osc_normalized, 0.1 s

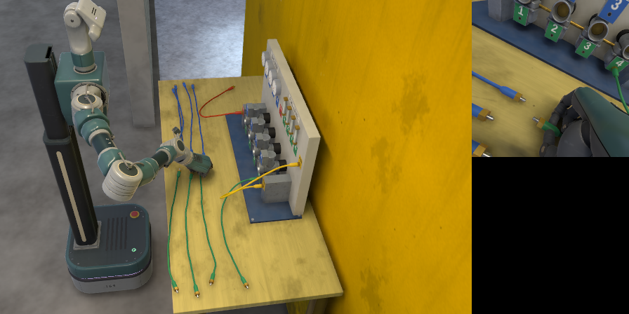R 443 -168 -2, -1 24 -97, 100 1 0, 0, tips 18 36 106, 18 57 108, 7 45 63, -11 43 56, -22 42 51. Base. Camera 335 -1467 1295, 14 72 -68, 99 -15 5

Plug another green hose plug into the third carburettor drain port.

[0.002, -0.005, -0.009, 0.000, 0.000, 0.000, 1.00, -0.003, -0.053, 0.028, -0.012, 0.050, 0.032, 0.000, 0.000, 0.000, 0.000, 0.000, 0.000, 0.000, 0.000, 0.000, 0.000, 0.000, 0.000]
